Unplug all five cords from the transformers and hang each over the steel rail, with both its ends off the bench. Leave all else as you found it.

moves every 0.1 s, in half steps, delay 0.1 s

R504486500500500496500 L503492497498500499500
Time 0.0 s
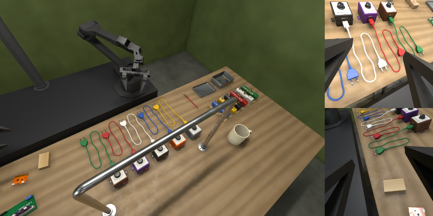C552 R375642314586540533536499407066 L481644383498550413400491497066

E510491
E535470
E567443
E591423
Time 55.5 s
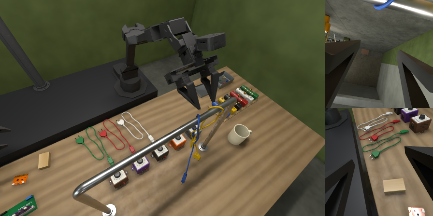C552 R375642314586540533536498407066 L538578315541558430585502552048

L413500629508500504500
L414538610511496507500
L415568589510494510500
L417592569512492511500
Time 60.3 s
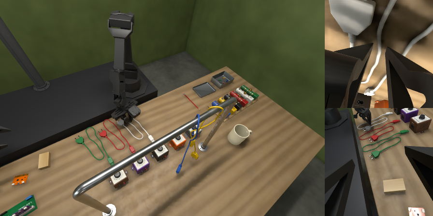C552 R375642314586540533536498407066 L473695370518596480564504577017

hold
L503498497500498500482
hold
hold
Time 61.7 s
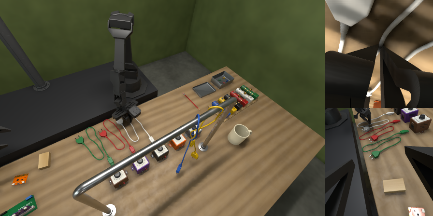C552 R375642314586540533536498407066 L474694370520596479564503577003

L501388492476524473500
L504366489472526469500
L507354487471528464500
L513348484470526465500
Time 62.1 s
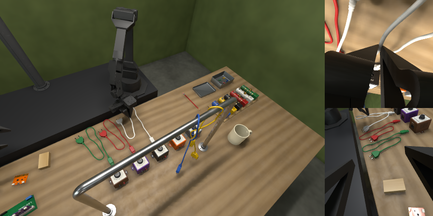C552 R375642314586540533536498407066 L475679369529590467572502569003

L517340476468524467500
L522336470467522468500
L526336466466518471500
L531334462467518472500
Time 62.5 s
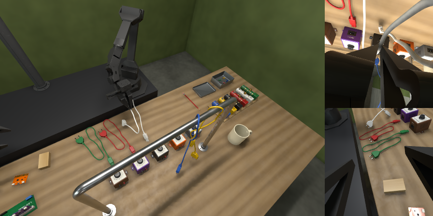C552 R375642314586540533536498407066 L478657367539578451581497559003

L537332460467516475500
L543330461468512477500
L548330464467510478500
L545330464467510478500
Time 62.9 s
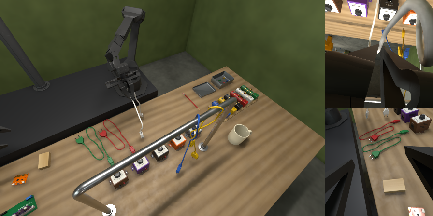C552 R375642314586540533536498407066 L484632361543563436586493551003

L545328464466510476500
L544328465464510478500
L544326465464512478500
L542326466464512478500
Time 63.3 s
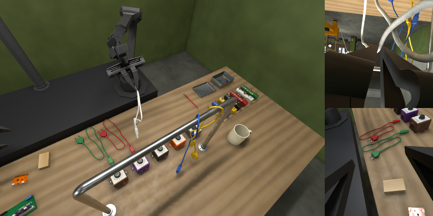C552 R375642314586540533536498407066 L489612356545550426588490547003

L542324466467512478500
L541328467467512478500
L542330469467512478500
L542330469465510479500
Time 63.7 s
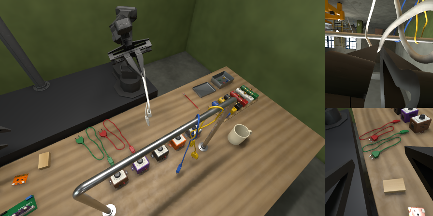C552 R375642314586540533536498407066 L496586350544531416590486542003

L542328469465510479500
L542330463467510481500
L545336454466510484500
L550354437465508492500
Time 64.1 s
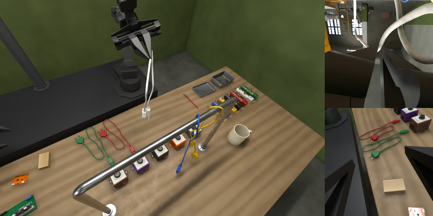C552 R375642314586540533536498407066 L502566345542516411590482539003

L554376418468506502500
L557406398473504511500
L558432384477502519500
L558456377480502523500
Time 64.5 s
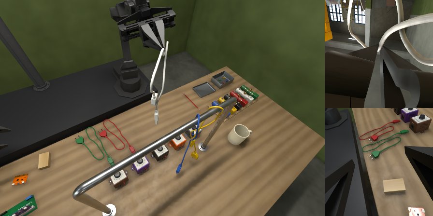C552 R375642314586540533536498407066 L510551330539505408592488538003

L558470371483500527500
L559482373483500527500
L561494374482498525500
L557508380485498523500
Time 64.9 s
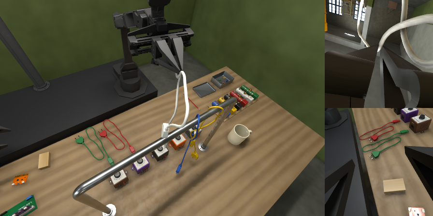C552 R375642314586540533536498407066 L520551306537505407592507538003

L555526389492498522500
L542546418505498519500
L528564452521500517500
L514568489533500515500
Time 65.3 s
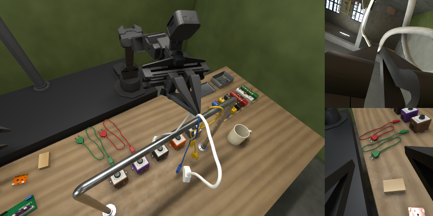C552 R375642314586540533536498407066 L527562289537513408591516539003

L503568510540500511500
L499566524543500509500
L494564528542502507500
L494554528539502507500
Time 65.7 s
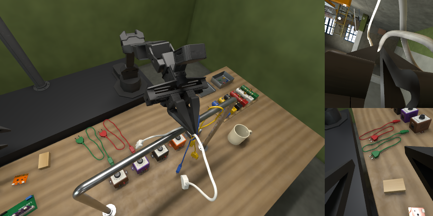C552 R375642314586540533536498407066 L527575290535535413590514542003

L496542524531502506500
L498518520520500502500
L500496513507500499500
hold
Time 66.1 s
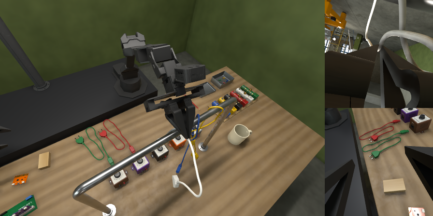C552 R375642314586540533536498407066 L526585292532552421590510543003

hold
hold
L501474507495500497540
L501474507495500497540
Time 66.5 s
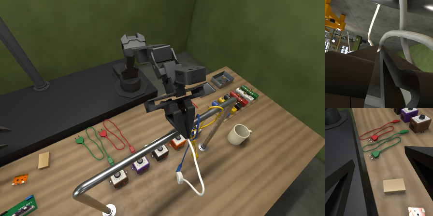C552 R375642314586540533536498407066 L526586292532553422590509543021

L501474507495500497526
hold
hold
hold
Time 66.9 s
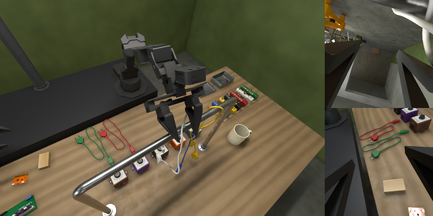C552 R375642314586540533536498407066 L526586292532553422590509543047

hold
hold
hold
hold
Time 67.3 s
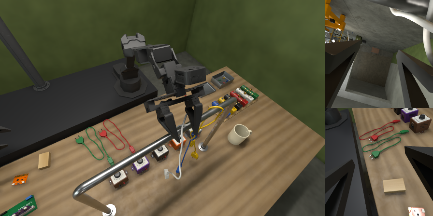C552 R375642314586540533536498407066 L526586292532553422590509543047

hold
hold
hold
hold
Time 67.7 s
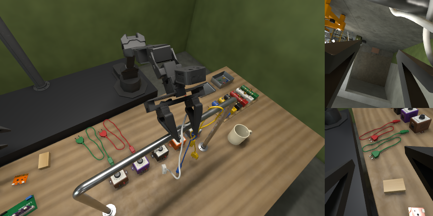C552 R375642314586540533536498407066 L526586292532553422590509543047

hold
hold
hold
hold
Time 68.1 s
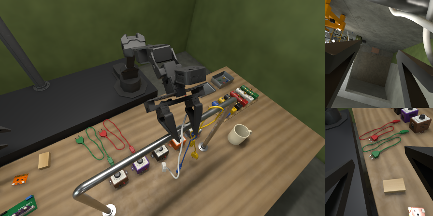C552 R375642314586540533536498407066 L526586292532553422590509543047

hold
hold
hold
hold
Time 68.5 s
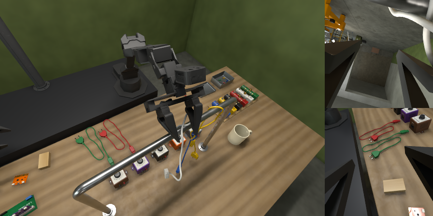C552 R375642314586540533536498407066 L526586292532553422590509543047

hold
hold
hold
hold
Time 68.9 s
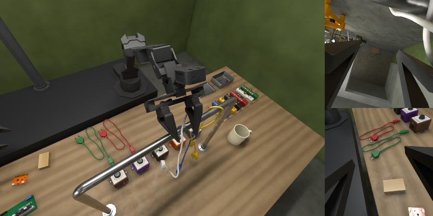C552 R375642314586540533536498407066 L526586292532553422590509543047

hold
hold
hold
hold
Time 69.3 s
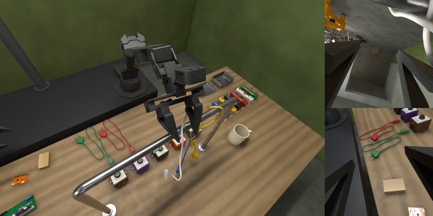C552 R375642314586540533536498407066 L526586292532553422590509543047

hold
hold
hold
hold
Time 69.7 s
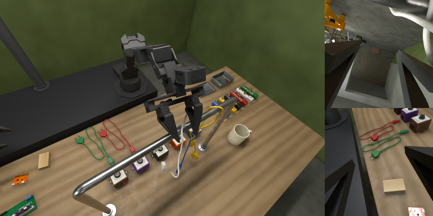C552 R375642314586540533536498407066 L526586292532553422590509543047

hold
hold
hold
hold
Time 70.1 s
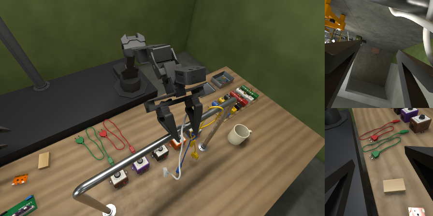C552 R375642314586540533536498407066 L526586292532553422590509543047

hold
hold
hold
hold
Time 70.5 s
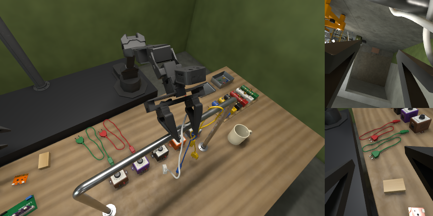C552 R375642314586540533536498407066 L526586292532553422590509543047

hold
hold
hold
hold
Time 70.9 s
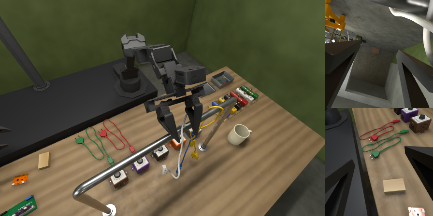C552 R375642314586540533536498407066 L526586292532553422590509543047

hold
hold
hold
hold
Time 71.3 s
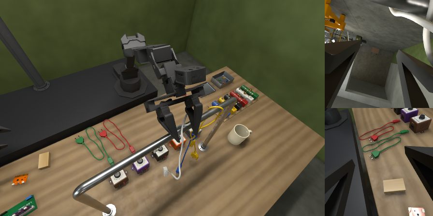C552 R375642314586540533536498407066 L526586292532553422590509543047

hold
hold
hold
hold
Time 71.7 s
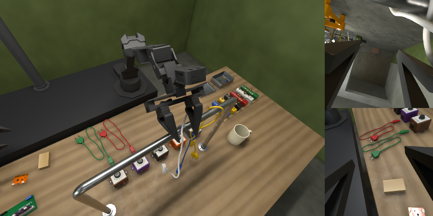C552 R375642314586540533536498407066 L526586292532553422590509543047

hold
hold
hold
hold
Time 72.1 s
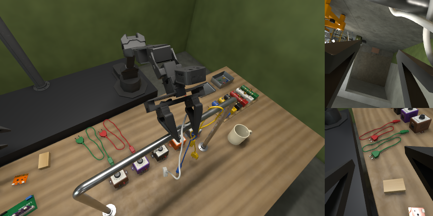C552 R375642314586540533536498407066 L526586292532553422590509543047

hold
hold
hold
hold
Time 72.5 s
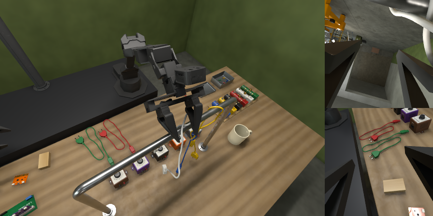C552 R375642314586540533536498407066 L526586292532553422590509543047

hold
hold
hold
hold
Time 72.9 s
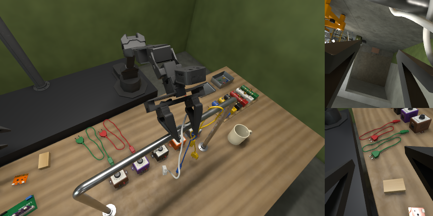C552 R375642314586540533536498407066 L526586292532553422590509543047

hold
hold
hold
hold
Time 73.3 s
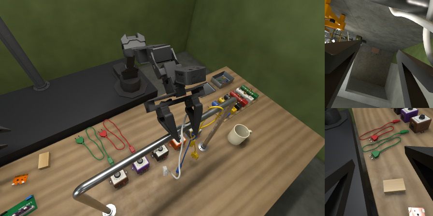C552 R375642314586540533536498407066 L526586292532553422590509543047

hold
hold
hold
L490458516494502492500
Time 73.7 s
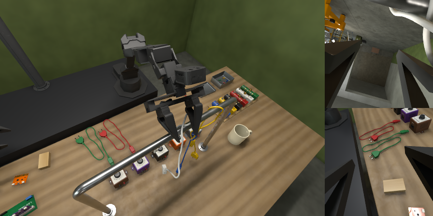C552 R375642314586540533536498407066 L526586292532553422590509543047

L477442526494506489500
L455418549495512484500
L431394574495516481500
L415398604499516486500
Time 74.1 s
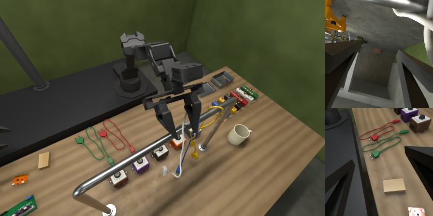C552 R375642314586540533536498407066 L523582296531553421592504539047

L410424624507514492500
L410468631514508502500
L411506628518504506500
L412542611519498511500
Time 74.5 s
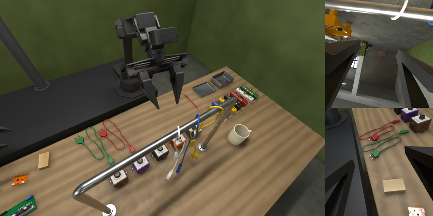C552 R375642314586540533536498407066 L512577311528557423594500535047

L413568593517492512500
L418588574516488510500
L421600561513486510500
L424604556513484510500
